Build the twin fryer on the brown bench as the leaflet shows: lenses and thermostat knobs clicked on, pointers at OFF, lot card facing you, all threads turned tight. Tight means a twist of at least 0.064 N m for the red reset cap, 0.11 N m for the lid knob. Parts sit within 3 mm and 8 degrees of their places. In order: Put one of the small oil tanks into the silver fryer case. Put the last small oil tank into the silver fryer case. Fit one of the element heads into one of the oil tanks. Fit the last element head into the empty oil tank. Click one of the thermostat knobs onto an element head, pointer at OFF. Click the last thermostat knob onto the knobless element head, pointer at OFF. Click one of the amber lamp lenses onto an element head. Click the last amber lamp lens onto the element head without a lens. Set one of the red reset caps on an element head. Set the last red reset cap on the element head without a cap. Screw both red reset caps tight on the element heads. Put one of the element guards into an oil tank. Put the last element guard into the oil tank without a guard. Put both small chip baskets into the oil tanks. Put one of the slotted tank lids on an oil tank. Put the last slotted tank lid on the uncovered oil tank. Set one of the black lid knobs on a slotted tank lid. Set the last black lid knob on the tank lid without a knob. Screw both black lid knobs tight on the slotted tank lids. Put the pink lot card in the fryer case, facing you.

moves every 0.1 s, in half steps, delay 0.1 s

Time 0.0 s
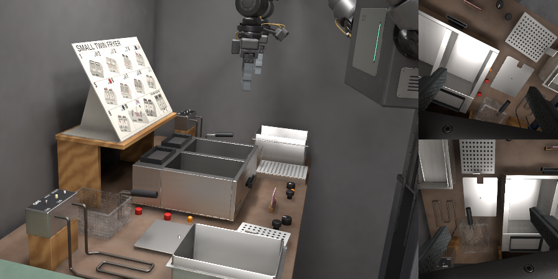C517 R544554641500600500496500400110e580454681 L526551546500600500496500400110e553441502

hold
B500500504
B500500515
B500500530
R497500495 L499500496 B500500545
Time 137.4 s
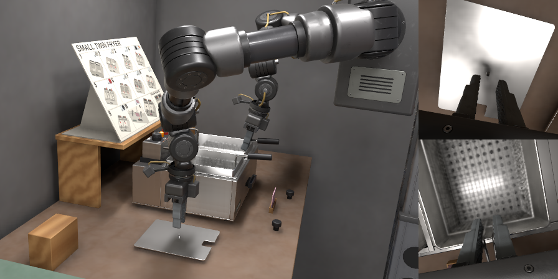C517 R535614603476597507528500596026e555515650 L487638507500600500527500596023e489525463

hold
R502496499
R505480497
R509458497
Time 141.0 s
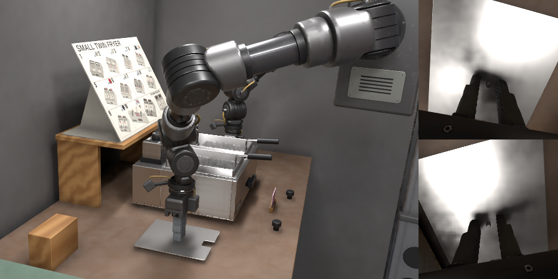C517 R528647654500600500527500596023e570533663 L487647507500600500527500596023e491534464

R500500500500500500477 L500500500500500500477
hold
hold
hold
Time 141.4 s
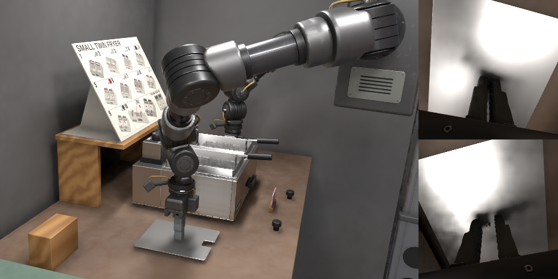C517 R528647654500600500527500596012e570533663 L487648507500600500527500596005e491534464

hold
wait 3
R500480500 L500478500
R500458500 L500454500
R500422500 L502418507
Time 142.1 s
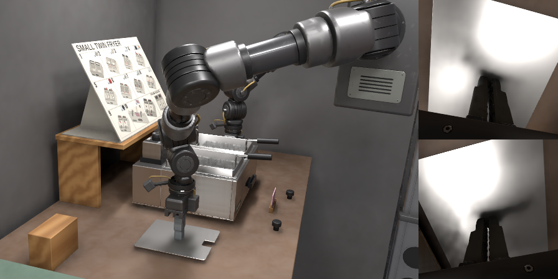C517 R528647654500600500527500596004e570533664 L487647507500600500527500596005e491533464

R504398501e513424533 L508398515
R504378501e515410534 L513384533
R503376497e517412528 L518388549
R498382480e508418515 L523394568
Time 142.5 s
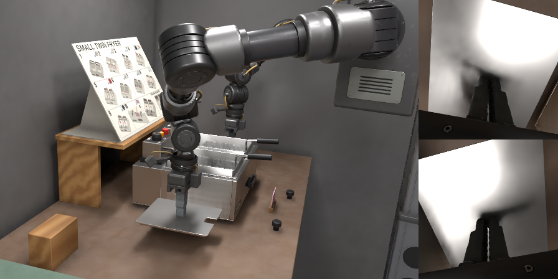C517 R528626654500600500527500596004e574515671 L489626511499600500526500596005e488519462

R492390458 L527402577
R485402433501502498500 L528408586
R480416415500504500500 L532418589500498500500
R478428401 L534426596e497450591
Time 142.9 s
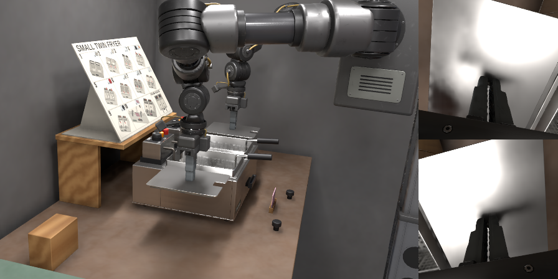C517 R526606646500600500528500596004e571503669 L494608526500600500526500596005e486509475

R476436394 L534434602
R475444390 L535442611
R475456390499498498500 L535452611e520458615
R474470392 L535464611e526458614
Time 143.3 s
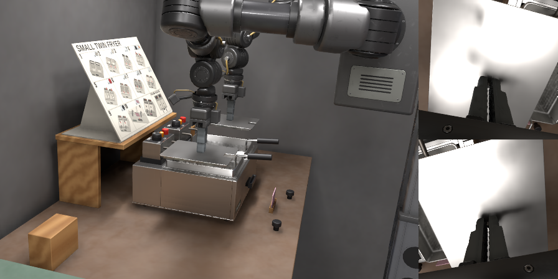C517 R521594625499600500529500596004e562497659 L500595546500600500525500597005e488500496

R478490399500496500500 L532480602500502500500e529470603
R486526429e461518449 L524518574e523510576
R492558458e473538465 L514552544e513540548
R496570484e485546481 L505568518e505554525
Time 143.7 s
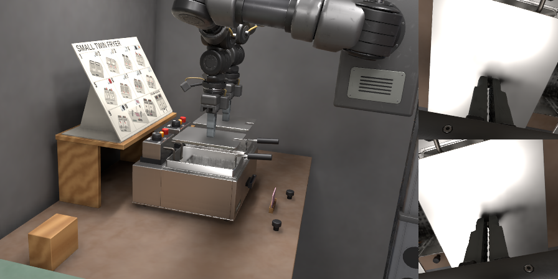C517 R518594608500600501527499596004e553500648 L506595564500600499526501596005e492500512

R497562495e492544493 L500564506e501548511
R500536500e497526497 L500538500e503526503
hold
L502500499
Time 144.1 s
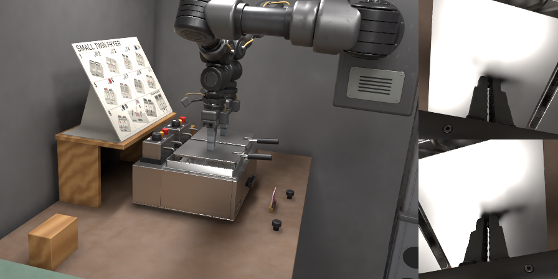C517 R517605607500600500527500596004e552506647 L506605565500600500526500596005e493506514

hold
R500498500
R498504499 L498504499
R498516499 L499516498
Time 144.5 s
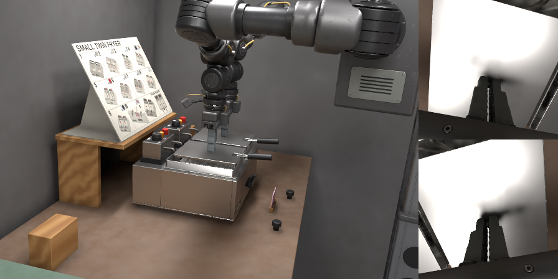C517 R517605607500600500527500596004e552506647 L506605565500600500526500596005e493507514

R501522498 L499522498
R502522501 L501522498
R500514500 L500514500
hold
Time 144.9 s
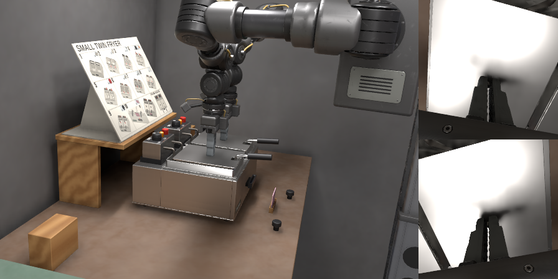C517 R517609607500600500527500596004e552509647 L506609565500600500526500596005e493510514

L500502500
hold
hold
R502500501501500498511 L501500498500500500511
hold
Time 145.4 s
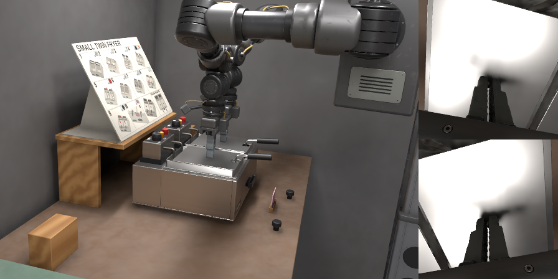C517 R517609607500600500527500596004e552509646 L506610565500600500526500596005e493510514

hold
L502500501
R501496498 L502496501
R500478500 L502480501
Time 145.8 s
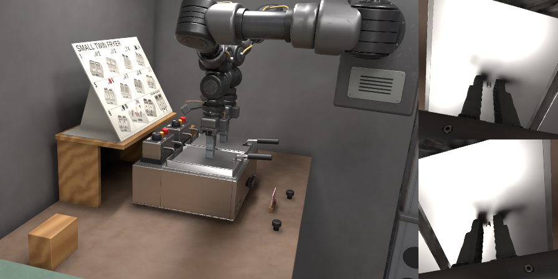C517 R517609607501600501527499596015e552509646 L506610565500600500526500596016e493510514

R501458498 L501458498500498500500
R511440497 L507438492
R528440492500500500528 L518432481500494500528
R559464484 L542456458500488500500
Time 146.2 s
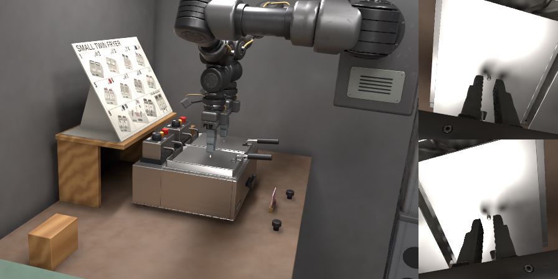C517 R518601607500600501527499596015e553503648 L506601564500600500525500597016e492503511

R587500476500502500500 L563488438500482500500e488492465
R605528471 L578518423500478500500e490518470
R607542470 L582536422500474500500e492532479
R610552469500496500500 L587550426499474498500
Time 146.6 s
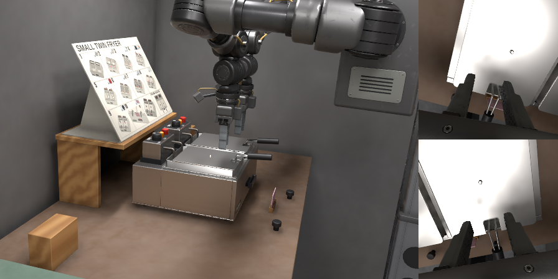C517 R535601602500600501528500596043e555506652 L518600552499600501513499599044e490505506

R607554470500494500500e496550493 L586556436499474498500
R609556470500486500500e492554485 L588564443498474499500
R607556472499476498500 L588570449500474500500
R602560468499462498500 L587574455500474500500
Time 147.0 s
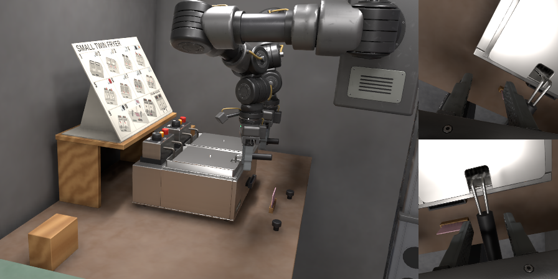C517 R556612596499600501522500598043e554517649 L535611540500600500495500600044e491518509

R593566463500450500500 L584576458500474500500
R571580459500442500500 L574584462500478500500
R550590459500444500500 L562590467500482500500
R525584472500462500500 L540582479500488500500e528580496
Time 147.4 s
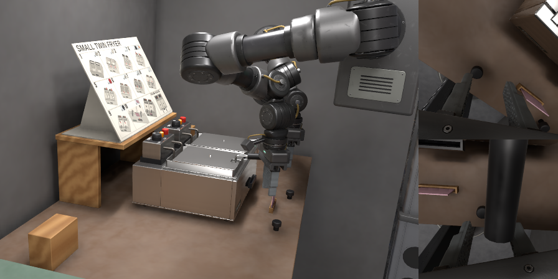C517 R572626589500600500488500599043e554535641 L551627532500600500479500598044e498538513

R511566485500480500500 L520564489e518556489
R501538498 L504536499500498500500
hold
hold
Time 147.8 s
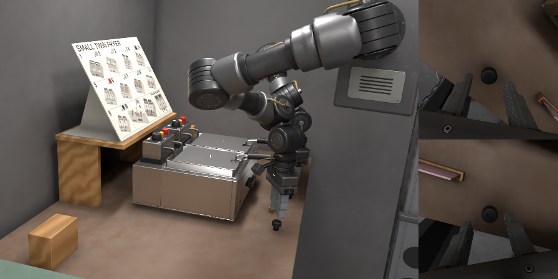C517 R574637586500600500475500597043e556543640 L555638530500600500475500597044e501546512

hold
hold
hold
R502510501 L502518501
R503522503 L504536501
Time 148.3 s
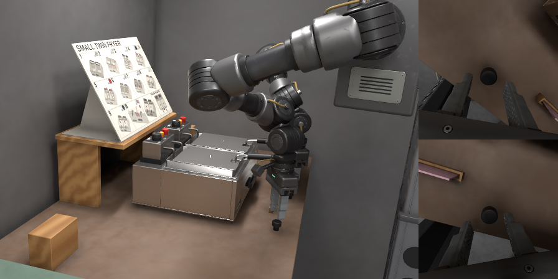C517 R574637586500600500475500597043e557544640 L555638530500600500475500597044e501546511

R503534503 L504544501
R501536502 L500538500
R500532500 L500522500
R500524500 L500510500
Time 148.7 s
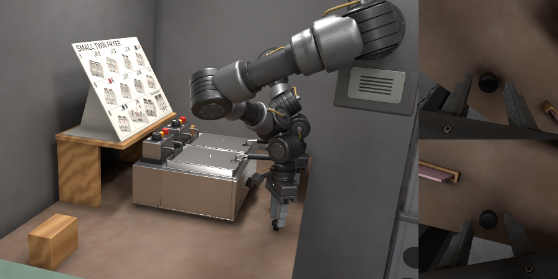C517 R575644587500600500475500597043e560549641 L555646530500600500475500597044e503552508

R501516498 L500504500
R500510500 L500506500
R500504500
hold
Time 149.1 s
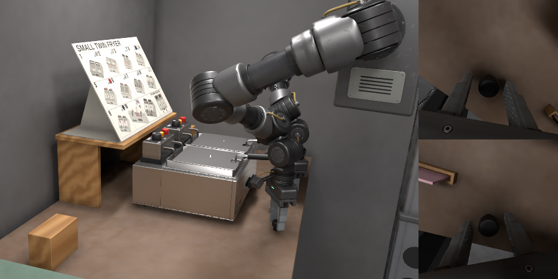C517 R575647587500600500475500597043e561550641 L555647530500600500475500597044e503553508

hold
R500500500500500500479 L500500500500500500479
hold
hold
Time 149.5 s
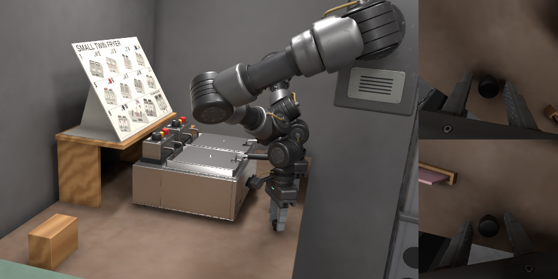C517 R575647587500600500475500597041e561550641 L555647530500600500475500597044e503553508

hold
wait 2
R500498500500500500496 L500498500500500500496
hold
hold
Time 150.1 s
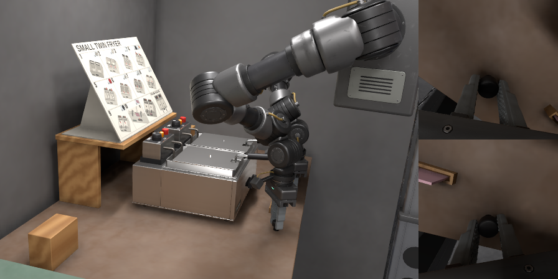C517 R575647587500600500475500597025e561550641 L555647530500600500475500597026e503553508

hold
R500480500e489482497 L500482500
R501458498e478466496 L500460500
R502424494e464444487 L498430501500496500500
R504402487500496500500e453430475 L491410503500488500500
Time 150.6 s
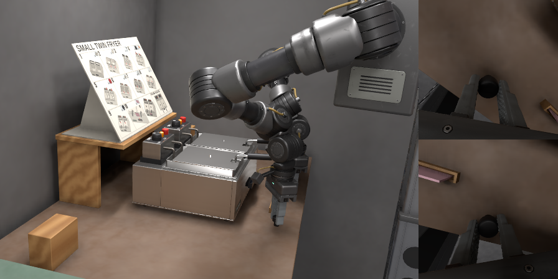C517 R575639587500600500475500597025e557545640 L555640530500600501474499597026e501548510

R491390474500482500500e442412455 L471398512500466500500
R474396467501464498500 L452402521498442499500
R444406477502442499500 L436410533498422499500
R419418498502424499500 L428418543498410499500e470396489
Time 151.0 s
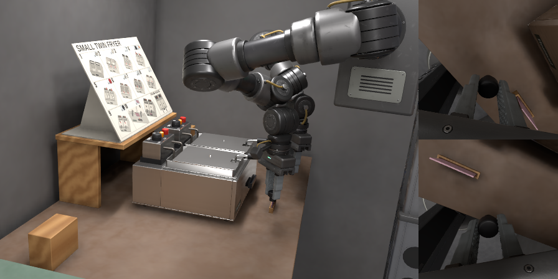C517 R570619582500600500455500589025e547527633 L547621534500600500444500583026e495530512

R403428523500412500500 L426424553500404500500e475384492
R401434537498410499500 L426428559500404500500e483390493
R404438546498410499500 L425430561500404500500e488410486
R403438550500410500500 L423430560500402500500e493430483
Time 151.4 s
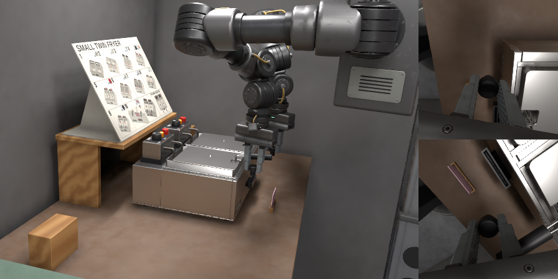C517 R551606588500600500413500549025e549510641 L533607545500600500405500533026e491510510

R403442552500408500500 L422434558502400501500e494442484
R400442553499408502500 L419436559502400501500
R402448556500408500500 L419444561500398500500
R405452559499412502500 L421452562500402500500
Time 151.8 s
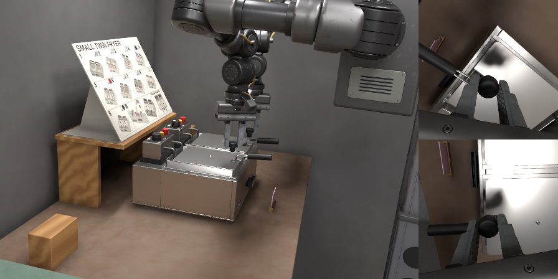C517 R532595598500600500400500490025e553498648 L517594556500600500406500466026e491500508

R413472553500418500500 L433474555500414500500
R428496545501432502500 L445500542499434502500
R452524527502454501500 L467528526499458502500
R478538512502478501500 L484540510e501524511
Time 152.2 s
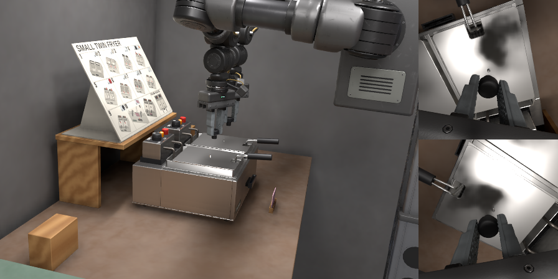C517 R518593607500600500415500448025e553494647 L506593565500600499432499427026e492501511

R495534503500492500500 L498532501502494501500
L500514500
hold
hold
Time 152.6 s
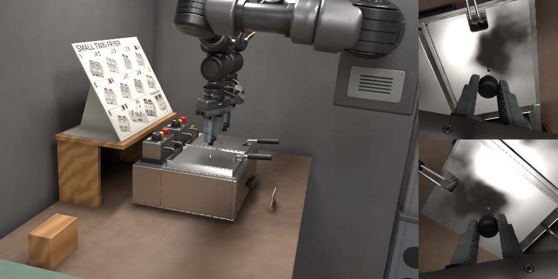C517 R517597607500600500417500445025e553497647 L506597565500600500434500425026e492504512

hold
R498514499 L501514498
R499528498500498500500 L501528498
R501536498 L501536498498500499500
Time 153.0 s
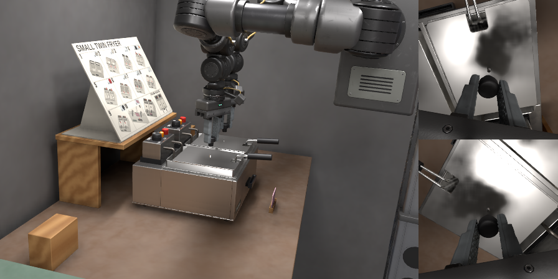C517 R517599607500600500417500444025e552499646 L506600565500600500434500425026e492505512

R501534498 L501534498
R502528501 L501528498
R502522501 L500520500
R500510500 L500512500
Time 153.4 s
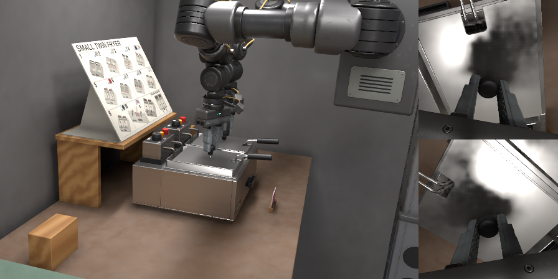C517 R517605607500600500417500444025e552502646 L506605565500600499434499425026e492509513

hold
hold
R500500500500534500500 L500500500500532500500
R500500500500572500500 L500500500500568500500
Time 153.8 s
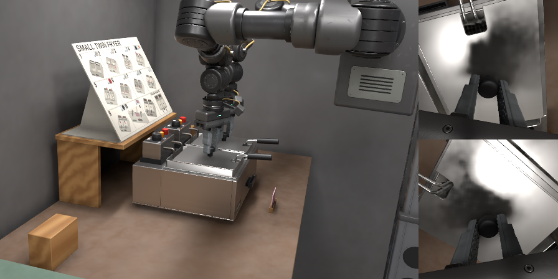C517 R517606607500600500417500445025e552503646 L505606565500600499433499426026e492510513

R500500500500606500500e504518507 L502500501500598500500e503474511
R500500500500622500500 L502500501500614500500
R500500500498630499500 L500500500500620500500
R500500500498632499500 L501500498500622500500e507470512
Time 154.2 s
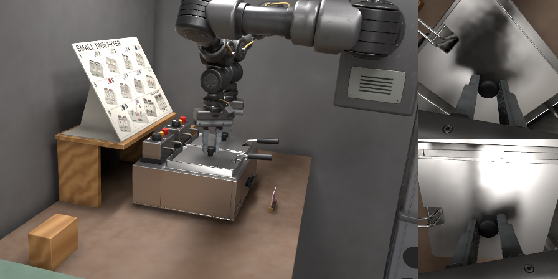C517 R517606607500600500403500523025e553508648 L506606565500600500400500492026e493505515

R500500500500632500500 L501500498498622499500
R501500498500632500500e501522502 L501502498498622499500
R501500498500634500500e500504500 L500502500499624498500
R500500500500632500500e500500500 L500502500501624498500
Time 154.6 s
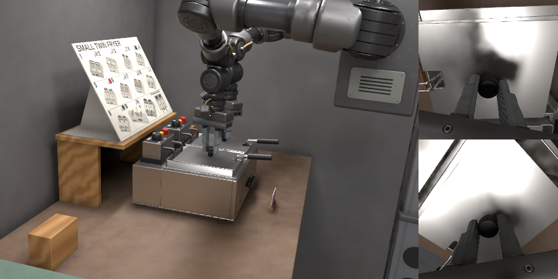C517 R517606607500600500456500590025e554512649 L506606565500600499426500567026e494499518

R500500500500632500500e497494497 L500502500500624500500
R500500500498634499500 L500500500500624500500e504490507
R500500500498634499500e498498499 L500500500500624500500
R500500500498634499500 L500500500500624500500e499502498
